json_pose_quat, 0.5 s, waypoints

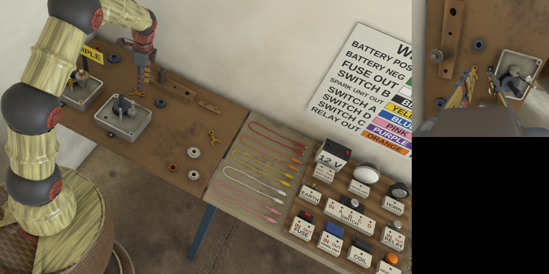R 613 95 112, -1 -1 -100, -93 -37 1, 33. Base. Camera -192 -467 1169, 56 18 -81, 50 -85 16
{"arm": {"position": [0.613, 0.095, 0.112], "rotation": [0.005, 0.827, -0.562, -0.002], "gripper": 0.033}, "base": [0.000, 0.000, 0.000]}

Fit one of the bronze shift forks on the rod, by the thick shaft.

{"arm": {"position": [0.629, 0.102, 0.054], "rotation": [0.001, 0.863, -0.506, -0.002]}}
